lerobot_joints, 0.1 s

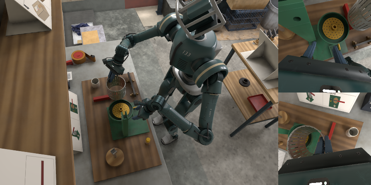R joints 56 23 -46 106 -136 99 35, 530 -79 1077, 47 19 -86, 36 -93 -1, 5. L joints 37 48 -35 123 -121 84 14, 460 175 1032, 42 -32 -85, -61 -79 0, 56. Torso joints 472. Base. Camera 691 644 2050, -25 -49 -83, -92 39 5
{"right_j1.pos": 56.4, "right_j2.pos": 23.1, "right_j3.pos": -45.8, "right_j4.pos": 106.5, "right_j5.pos": -136.1, "right_j6.pos": 98.9, "right_j7.pos": 34.9, "right_grip.pos": 5, "left_j1.pos": 37.5, "left_j2.pos": 48.1, "left_j3.pos": -34.5, "left_j4.pos": 123.4, "left_j5.pos": -121.4, "left_j6.pos": 84.4, "left_j7.pos": 14.2, "left_grip.pos": 51, "t1.pos": 471.9, "forward.pos": 0.0, "left.pos": 0.0, "turn_left.pos": 0.0}

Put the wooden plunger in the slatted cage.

{"right_j1.pos": 61.1, "right_j2.pos": 16.5, "right_j3.pos": -50.6, "right_j4.pos": 100.3, "right_j5.pos": -137.1, "right_j6.pos": 97.5, "right_j7.pos": 38.2, "right_grip.pos": 0, "left_j1.pos": 34.3, "left_j2.pos": 55.1, "left_j3.pos": -29.9, "left_j4.pos": 116.4, "left_j5.pos": -110.4, "left_j6.pos": 77.6, "left_j7.pos": -3.3, "left_grip.pos": 51, "t1.pos": 472.2, "forward.pos": -0.1, "left.pos": 0.0, "turn_left.pos": 0.0}
